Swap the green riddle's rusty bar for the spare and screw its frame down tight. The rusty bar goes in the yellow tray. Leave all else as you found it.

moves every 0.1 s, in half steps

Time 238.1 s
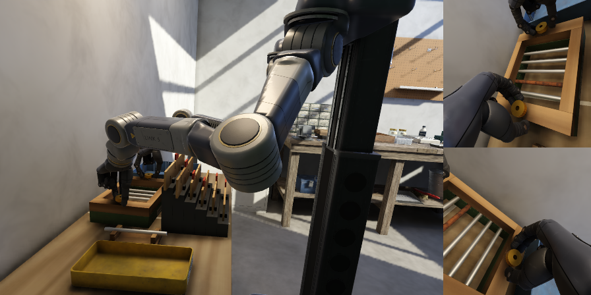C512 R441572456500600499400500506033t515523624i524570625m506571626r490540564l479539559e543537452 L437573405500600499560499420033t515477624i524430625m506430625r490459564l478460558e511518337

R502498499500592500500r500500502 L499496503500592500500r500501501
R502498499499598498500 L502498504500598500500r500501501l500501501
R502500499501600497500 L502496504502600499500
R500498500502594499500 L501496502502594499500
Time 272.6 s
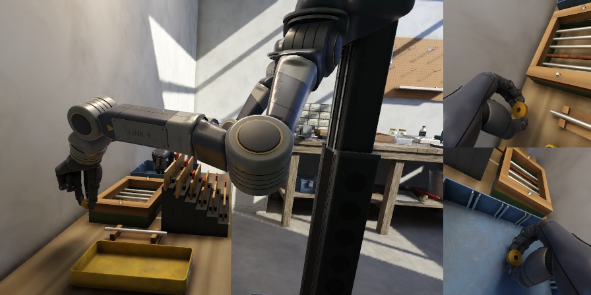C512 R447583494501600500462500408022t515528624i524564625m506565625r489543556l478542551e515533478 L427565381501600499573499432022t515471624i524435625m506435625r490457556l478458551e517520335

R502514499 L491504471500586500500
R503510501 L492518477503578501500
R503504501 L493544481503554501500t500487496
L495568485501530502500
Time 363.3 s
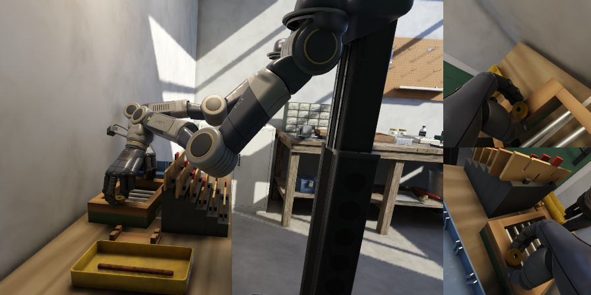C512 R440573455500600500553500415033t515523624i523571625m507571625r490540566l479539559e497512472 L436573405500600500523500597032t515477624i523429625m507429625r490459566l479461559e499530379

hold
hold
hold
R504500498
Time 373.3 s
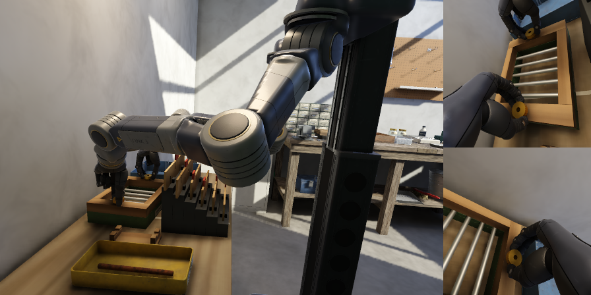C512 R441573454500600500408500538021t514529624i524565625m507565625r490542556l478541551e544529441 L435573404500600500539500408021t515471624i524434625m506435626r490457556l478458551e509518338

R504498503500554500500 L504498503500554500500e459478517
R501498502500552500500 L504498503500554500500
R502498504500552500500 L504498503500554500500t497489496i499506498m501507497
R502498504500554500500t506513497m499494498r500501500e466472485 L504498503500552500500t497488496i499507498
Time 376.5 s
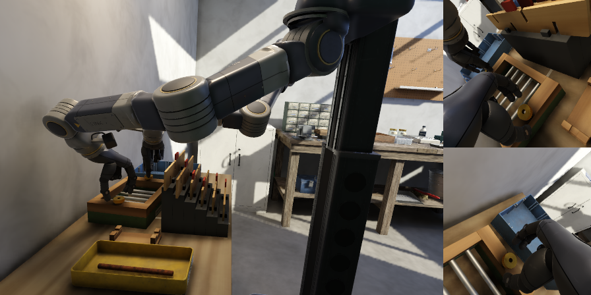C512 R441568454500600500471500596050t515514624i524579625m506579625r490540566l478540559e528514434 L435568404500600500453500412050t515486624i524421625m506420625r490460566l479460559e488505352

R509418505e502476481 L510416498
R518410509500494500500e512478479 L517410494500496500500
R531412514500474500500e536492478 L530412488500480500500
R542418520500452500500e557504480 L542416482499464498500
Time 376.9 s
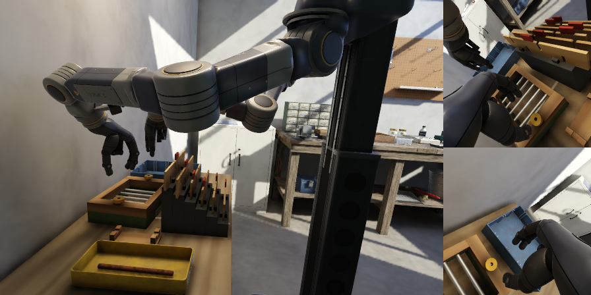C512 R444548456500600500463500593050t515514624i524579625m506579625r490540566l478540559e533510429 L438548403499600500459500409050t515486624i524421625m506420625r490460566l479461560e491500343

R551426524500444500500 L551424476499458498500
R552434526500448500500 L551434476500460500500
R542450522502458499500 L542450482500470500500
R528466518503472501500 L528466489500478500500
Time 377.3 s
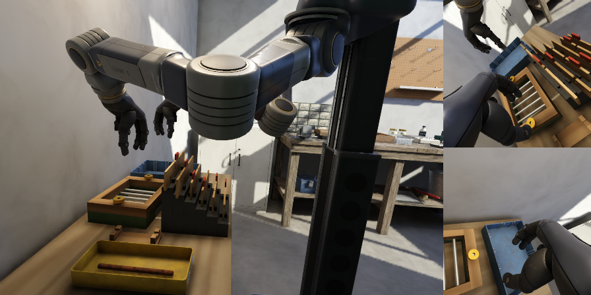C512 R453534460500600499433500575050t515514624i524579625m506579625r490540566l478540559e544512426 L448534398499600500484500401050t515486624i524421625m506420625r490460566l479461560e503499331

R514482511500486500500 L514484496
L504494500
hold
R503500501
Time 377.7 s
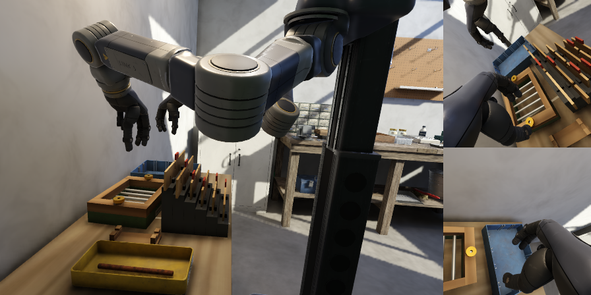C512 R456531461500600500427500568050t515514624i524579625m506579625r490540566l478540559e545512426 L450531396499600500491500400050t515486624i524421625m506420625r490460566l479461560e505499329

hold
L503498501500500500500
hold
R504500503
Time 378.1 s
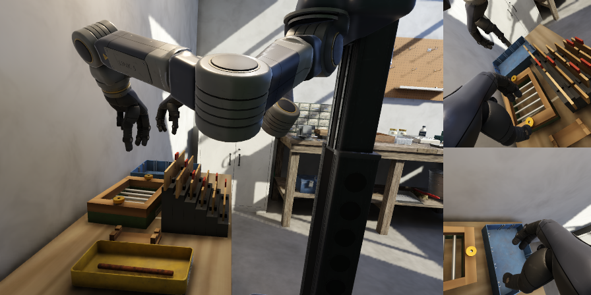C512 R456531461500600500427500568050t515514624i524579625m506579625r490540566l478540559e545512426 L450531396500600500491500400050t515486624i524421625m506420625r490460566l479461560e505499329

hold
L504500503
hold
hold
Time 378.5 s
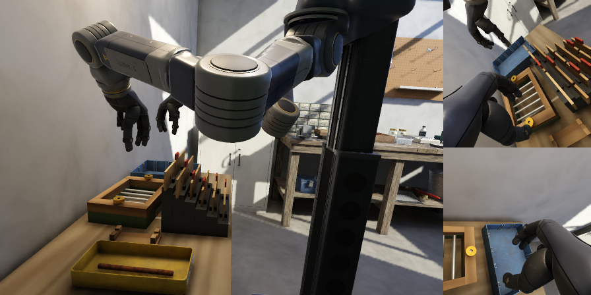C512 R456531461500600500427500568050t515514624i524579625m506579625r490540566l478540559e545512426 L450532396500600500491500400050t515486624i524421625m506420625r490460566l479461560e505499329

hold
hold
hold
hold
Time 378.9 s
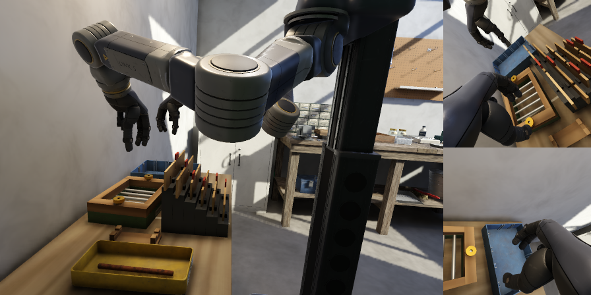C512 R456531461500600500427500568050t515514624i524579625m506579625r490540566l478540559e545512426 L450532396500600500491500400050t515486624i524421625m506420625r490460566l479461560e505499329

done
